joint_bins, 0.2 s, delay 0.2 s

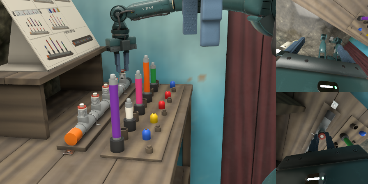R joints 100 63 -112 58 -79 81 -125, 499 -550 102, 0 0 -100, -88 -48 0, 23. L joints 128 54 -98 112 -60 102 -120, 368 224 321, 0 0 -100, 0 -100 0, 110. Torso joints 359. Base. Camera 453 629 365, -1 -96 -29, -100 2 -4

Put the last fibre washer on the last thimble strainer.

127 127 128 126 129 128 127 50 128 128 128 128 128 128 128 255 128 128 128 128
